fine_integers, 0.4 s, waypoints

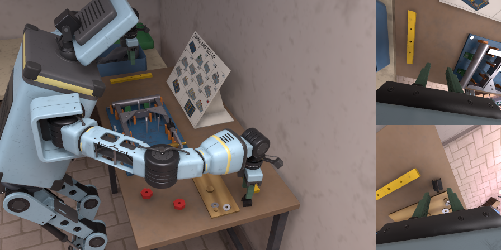R 603 -454 72, 0 0 -100, -21 -98 0, 42. L 395 384 179, 0 0 -100, 3 -100 0, 38. Base. Camera 96 -1270 1036, 27 76 -60, 95 -32 2
60346,-45450,7233,-31211,3303,33,4217,39477,38407,17895,-31412,-481,54,3839,0,0,0

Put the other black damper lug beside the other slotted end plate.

60678,-45373,1352,-31180,3524,-87,4217,39502,38395,17923,-31412,-481,54,3840,0,-9,0
